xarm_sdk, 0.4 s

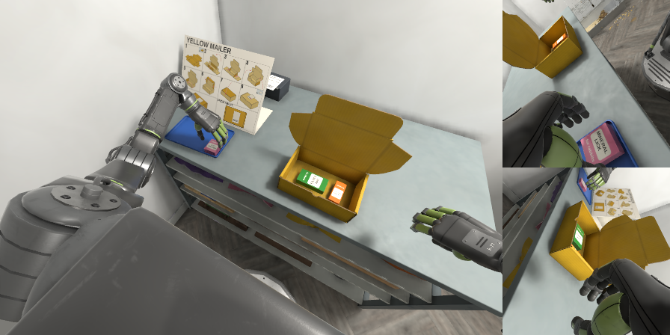R 417 -265 133, 45 -2 -89, 25 96 11, 30, tips 14 24 124, 21 69 125, 4 69 125, -13 70 122, -27 72 109. L 463 424 60, 5 1 -100, -7 100 0, 68, tips 15 -6 125, 21 -88 125, 4 -89 125, -12 -89 122, -27 -88 110. Base. Head 29 54. Camera 85 36 607, 51 29 -81, 49 -87 0
right.set_servo_cartesian([417.4, -264.6, 132.6, 173.1, 26.1, 162.3])
right.set_gripper_position(268)
right.move_thumb(14.5, 23.9, 124.2)
right.move_index(21.1, 69.4, 125.1)
right.move_middle(4.1, 69.2, 125.4)
right.move_ring(-12.8, 70.2, 121.6)
right.move_little(-27.2, 71.9, 109.0)
left.set_servo_cartesian([463.3, 424.1, 60.1, 179.7, 2.9, -175.9])
left.set_gripper_position(600)
left.move_thumb(14.9, -5.7, 124.6)
left.move_index(21.2, -88.4, 125.2)
left.move_middle(4.3, -88.6, 125.3)
left.move_ring(-12.4, -89.2, 121.9)
left.move_little(-27.0, -87.8, 109.6)
base.move(0.0, 0.0, 0.0)
head.move(29.3, 54.2)

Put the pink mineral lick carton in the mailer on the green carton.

right.set_servo_cartesian([417.7, -264.5, 132.3, 173.1, 26.0, 162.3])
right.set_gripper_position(266)
right.move_thumb(14.4, 24.3, 124.2)
right.move_little(-27.1, 72.0, 108.9)
left.set_servo_cartesian([464.2, 426.1, 24.9, 179.7, 3.0, -175.9])
left.set_gripper_position(603)
left.move_thumb(14.9, -5.5, 124.6)
left.move_index(21.3, -88.7, 125.2)
left.move_middle(4.2, -88.3, 125.3)
left.move_ring(-12.4, -89.7, 121.9)
left.move_little(-27.4, -90.2, 108.5)
head.move(29.2, 54.2)
